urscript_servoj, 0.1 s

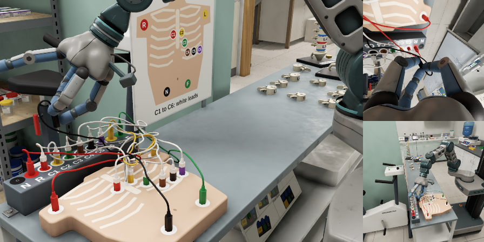R joints 37 -68 30 85 -14 29 -9, 652 273 202, 38 49 -79, 48 62 62, 125, tips 0 -26 162, 10 0 153, 0 119 142, -10 0 153. Torso joints 548. Base. Camera 35 651 459, 58 -72 -39, -78 -63 0
servoj([0.6376, -1.1913, 0.5160, 1.4751, -0.2492, 0.5026, -0.1609])
rq_move(56)
set_thumb([0.000, -0.026, 0.162])
set_index([0.010, 0.000, 0.153])
set_middle([0.000, 0.119, 0.142])
set_ring([-0.010, 0.000, 0.153])
set_torso([0.548])
set_base([0.000, 0.000, 0.0000])

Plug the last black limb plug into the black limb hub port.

servoj([0.5416, -1.1756, 0.5938, 1.4158, -0.1252, 0.4000, -0.0869])
rq_move(58)
set_thumb([0.000, -0.024, 0.161])
set_index([0.000, 0.000, 0.148])
set_ring([0.000, 0.000, 0.148])
set_base([0.000, 0.000, -0.0001])
